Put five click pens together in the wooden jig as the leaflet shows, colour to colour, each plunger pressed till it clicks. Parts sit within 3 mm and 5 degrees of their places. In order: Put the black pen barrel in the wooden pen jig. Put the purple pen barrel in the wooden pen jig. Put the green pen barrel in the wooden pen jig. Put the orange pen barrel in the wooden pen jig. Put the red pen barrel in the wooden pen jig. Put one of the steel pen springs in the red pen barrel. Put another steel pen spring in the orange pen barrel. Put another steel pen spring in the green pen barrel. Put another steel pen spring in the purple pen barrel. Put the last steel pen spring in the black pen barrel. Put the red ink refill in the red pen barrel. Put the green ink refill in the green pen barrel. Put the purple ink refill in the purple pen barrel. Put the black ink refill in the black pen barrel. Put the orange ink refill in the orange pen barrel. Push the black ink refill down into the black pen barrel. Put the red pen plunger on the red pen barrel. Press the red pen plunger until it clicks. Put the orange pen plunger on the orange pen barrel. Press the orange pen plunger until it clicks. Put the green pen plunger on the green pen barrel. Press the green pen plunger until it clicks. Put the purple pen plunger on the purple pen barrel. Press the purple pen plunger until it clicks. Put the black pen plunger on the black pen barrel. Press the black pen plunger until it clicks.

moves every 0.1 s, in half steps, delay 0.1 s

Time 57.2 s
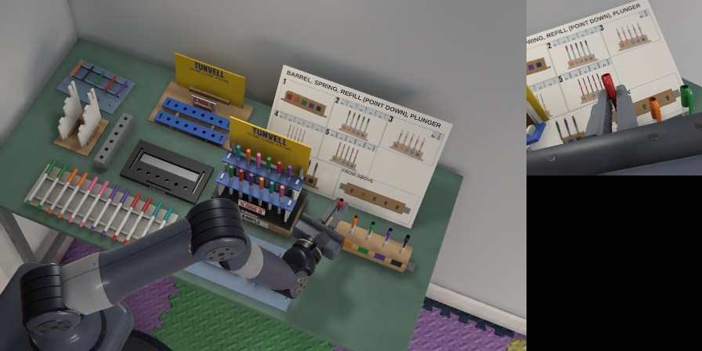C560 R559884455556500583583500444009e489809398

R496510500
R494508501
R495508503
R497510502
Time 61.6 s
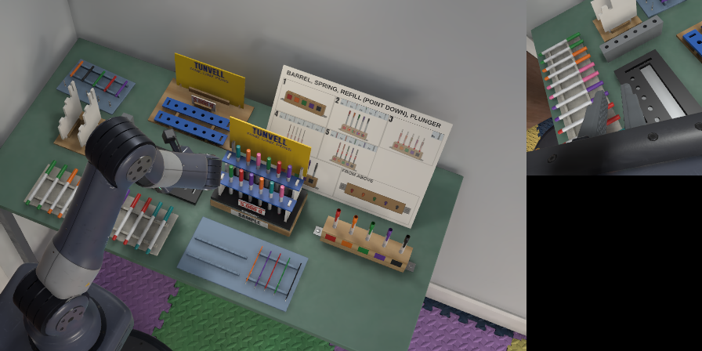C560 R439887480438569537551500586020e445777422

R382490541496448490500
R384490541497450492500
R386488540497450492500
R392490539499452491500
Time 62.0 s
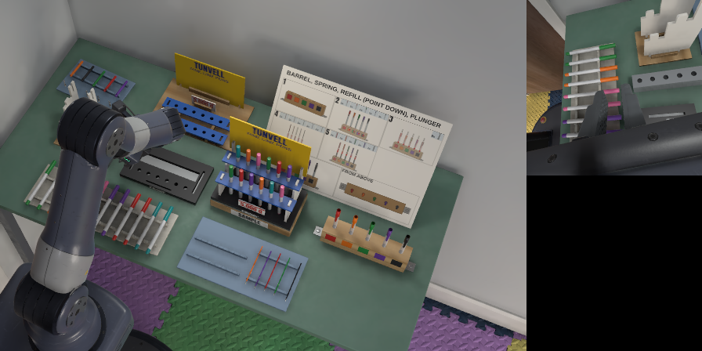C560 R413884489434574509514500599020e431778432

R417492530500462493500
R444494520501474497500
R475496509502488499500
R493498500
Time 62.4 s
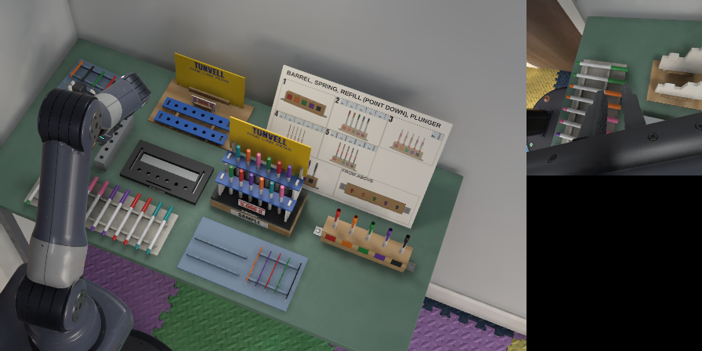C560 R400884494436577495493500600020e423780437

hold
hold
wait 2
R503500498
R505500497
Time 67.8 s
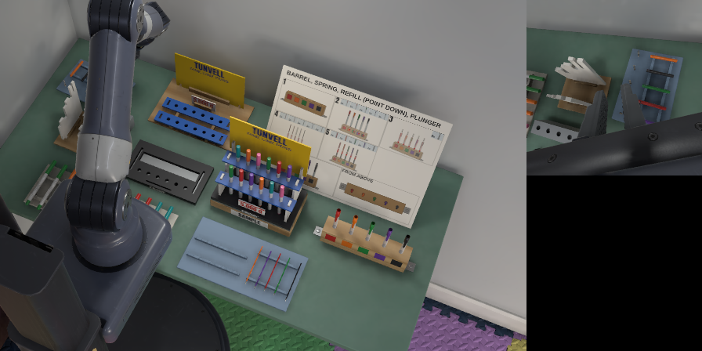C560 R404889550435576496494500600020e437781498

R448566534
R445574536502502499500
R439580538
R450564529
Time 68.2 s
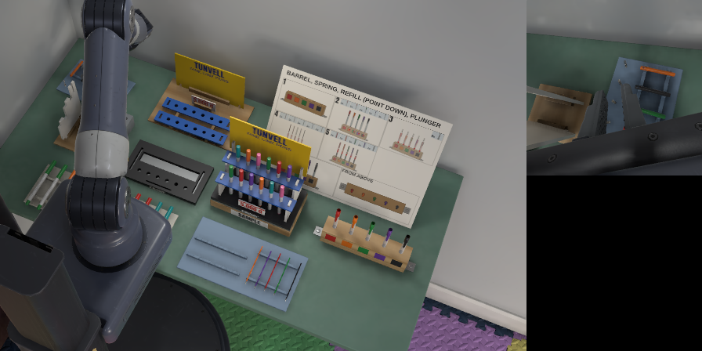C560 R392905559435576496494500600020e430795508

R467544518
R486520508502500499500
hold
hold
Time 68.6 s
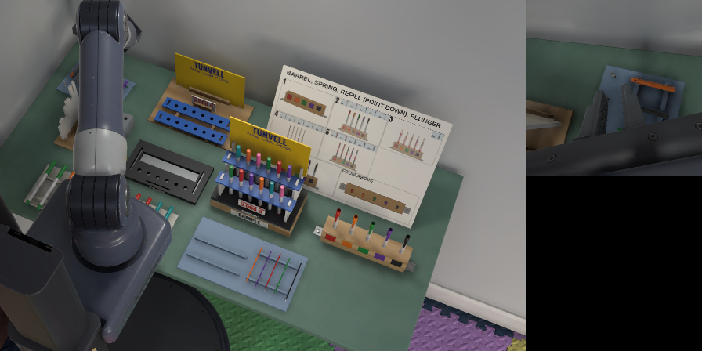C560 R387912561436577496494500600020e427801511

hold
hold
R487506498
R471514499
R463518497
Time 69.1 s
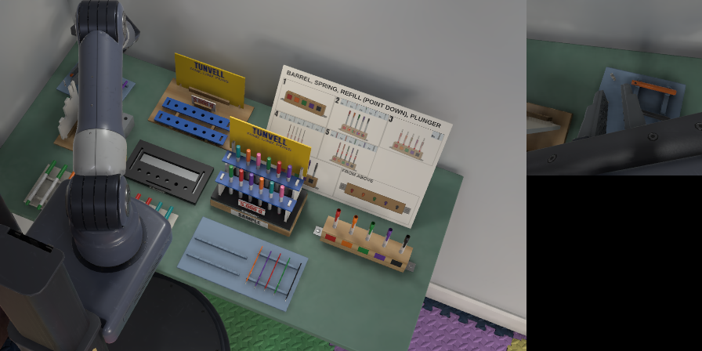C560 R384913562436577496494500600020e425802511

R465516496
R472512496
R482506497
R489502497
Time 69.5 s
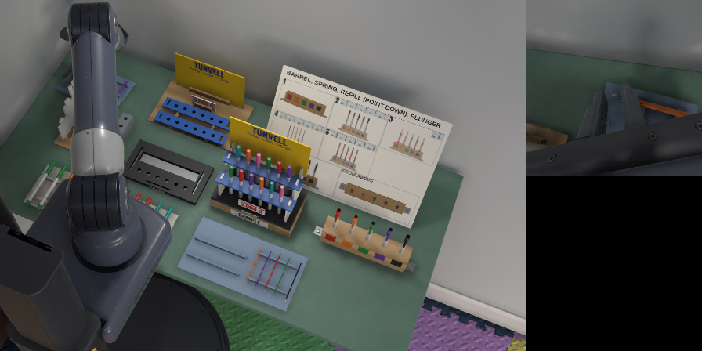C560 R378916561436577496494500600020e421805512

hold
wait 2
R502498499500500500480
hold
R501498497
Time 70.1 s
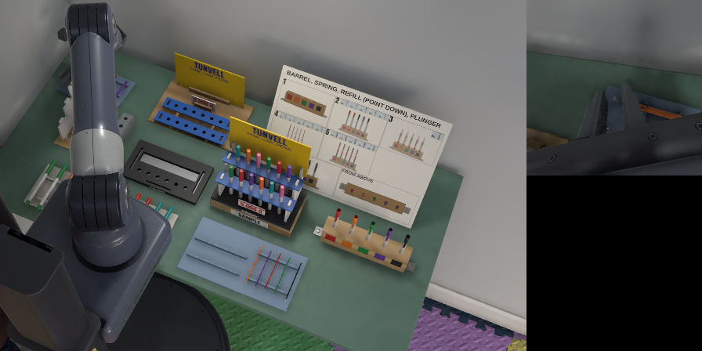C560 R377917561436577496494500600014e420805512

hold
hold
hold
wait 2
R501478497
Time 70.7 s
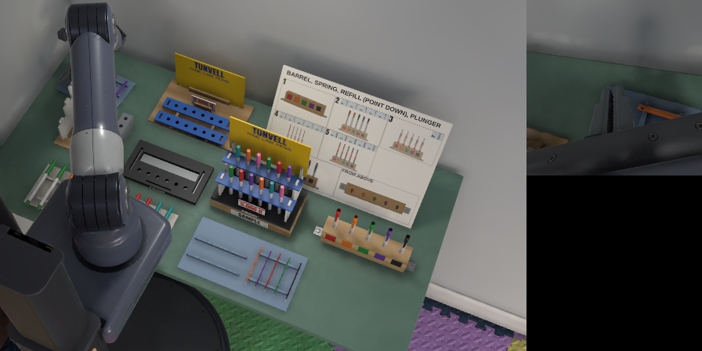C560 R377917561436577496494500600003e420805512

R505456497
R523438491500502500500
R542428484
R561416477
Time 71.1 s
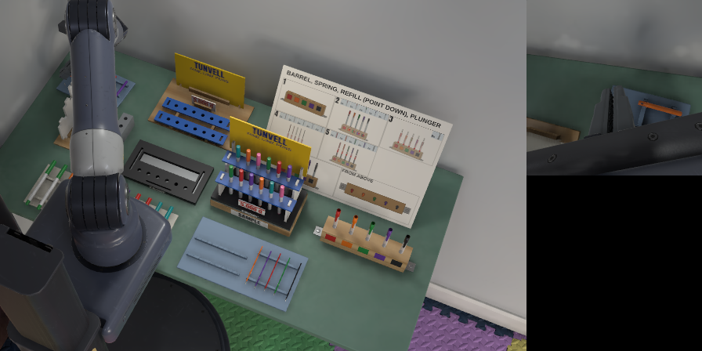C560 R382905560436577497495499600003e423795508

R575410470499502498500
R586416456500506496500
R589426443500510496500
R592442432499514494500
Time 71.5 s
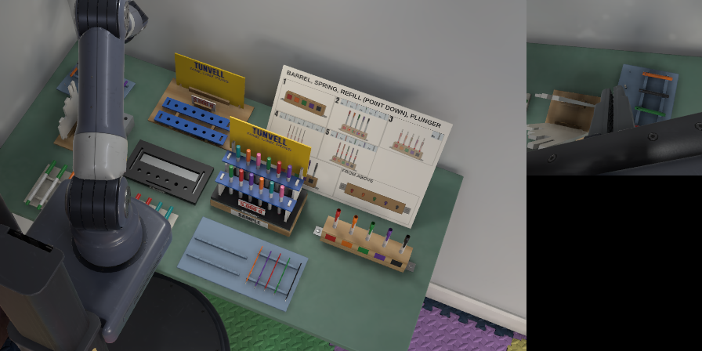C560 R400887551437578501500499600003e433777496

R593454426499518494500
R593460419499522491500
R591464415499522491500
R590470414496524490500
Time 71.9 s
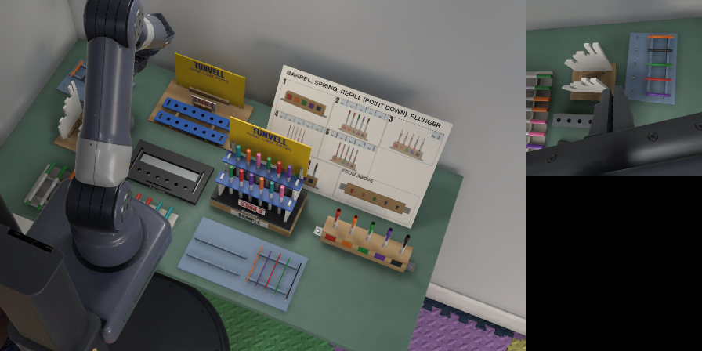C560 R420878534443581510516499599003e442763479

R590474414496524490500
R591476411496526490500
R589480412496526490500
R580484420495522491500
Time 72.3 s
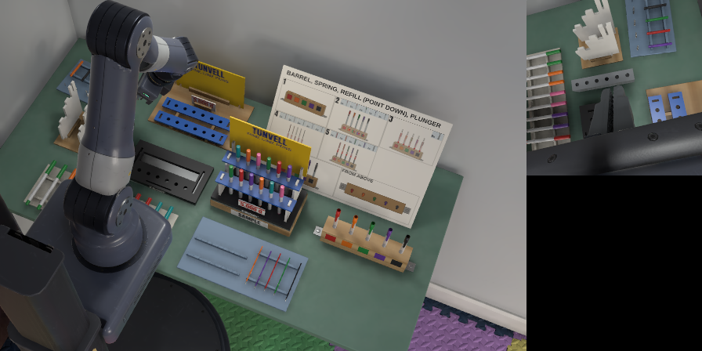C560 R439873516451585519534499594003e446754462

R571486428496520493500
R569486429496522493500
R572486427496524493500
R582488419496526493500
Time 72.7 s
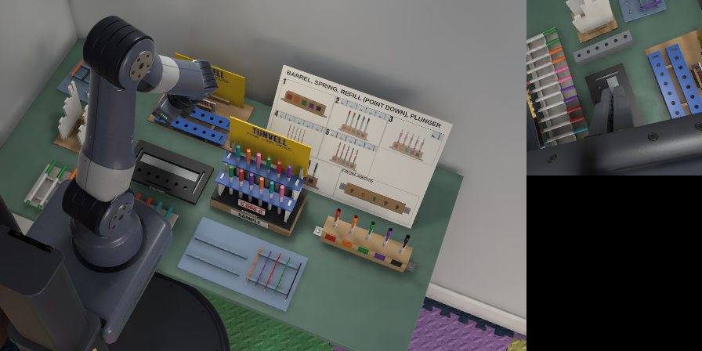C560 R454870500458587524550500587003e447750448

R590490414496528493500
R595490411494532494500
R599490413494534494500
R601494416495536496500
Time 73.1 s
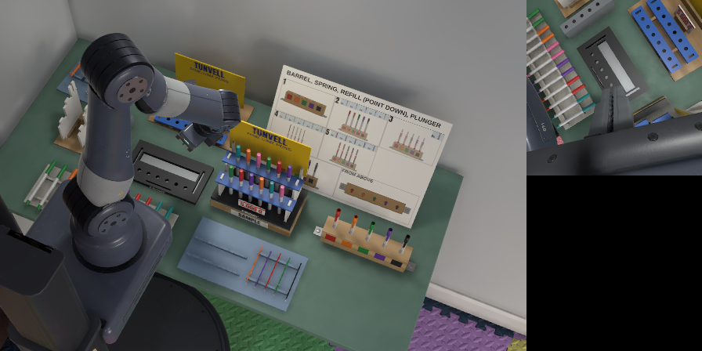C560 R474867482468590531568500573003e449748438

R602498418496540498500
R606502420497544499500
R607506427500546500500
R613514432506552501500
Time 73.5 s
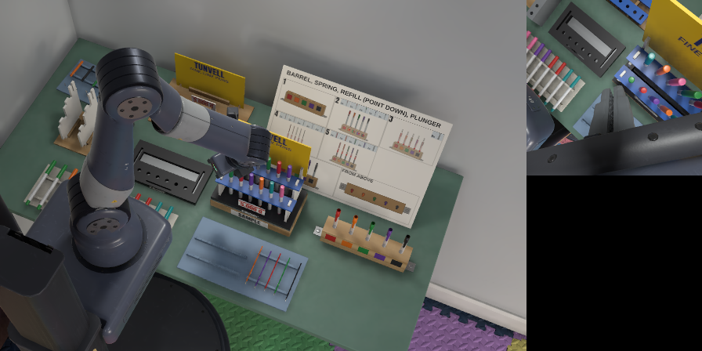C560 R496867465479590539588500548003e456750432

R619522441508558502500
R622532453514562503500
R625538463520568502500
R627542469521570499500
